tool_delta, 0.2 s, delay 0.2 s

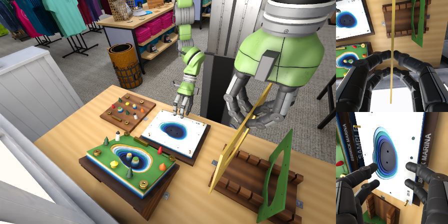R 13 523 502, -28 84 -46, 41 54 73, 50, tips 18 -33 146, 18 33 146, -18 33 146, -18 -33 146. L 134 220 196, 0 100 1, 75 1 -66, 0, tips 18 7 146, 18 -7 146, -18 -7 146, -18 7 146. Base. Camera 622, -7 71 70, 100 10 0

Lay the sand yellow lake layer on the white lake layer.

R496488495567499502501t500501500i500499500m500500500r500500500 L480394502500499574500t500480488i500530481m500529483r500470481 B500500500
